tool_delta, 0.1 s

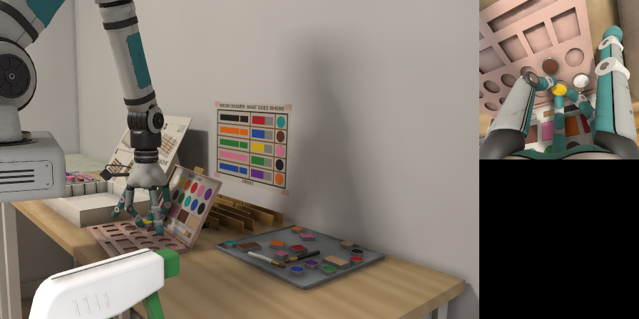R -226 318 1062, 0 100 0, 69 0 72, 24, tips 0 -20 146, 98 -32 141, 12 17 146, -12 16 147, -96 -31 142. Base. Camera 347, 0 15 99, 100 -2 0

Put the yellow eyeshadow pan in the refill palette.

R500500502500500500501t500499500i501500500m500501500r500501500l499500500 B500500500
